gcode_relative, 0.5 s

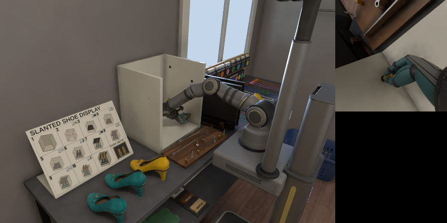R 526 -104 75, 3 -100 -1, -26 0 -97, 2, tips 11 32 104, 20 44 105, 5 51 106. Base. Camera -232 986 773, 58 -68 -45, -76 -65 2

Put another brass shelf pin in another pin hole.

G91 G1 X1.4 Y19.7 Z1.7 A0.0 B0.0 C0.0 S18.2
M100 (thumb) 0.6 -10.8 0.4
M100 (index) 0.0 12.7 -0.2
M100 (middle) 0.2 8.8 -1.5
